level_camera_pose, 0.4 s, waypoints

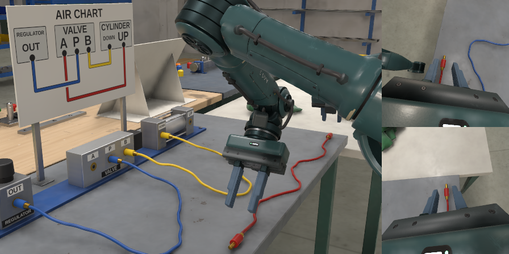R 433 358 1316, 24 76 60, 93 0 -37, 33. L 92 358 727, -32 77 -56, -87 0 49, 33. Base. Camera 433, 0 29 96, 100 0 0
R608590579524576560593500463033 L523590432468577444413500549033 B500500500

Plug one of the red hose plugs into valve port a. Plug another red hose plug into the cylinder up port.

R608605581530576557588500453033 L522605429469577444412500548033
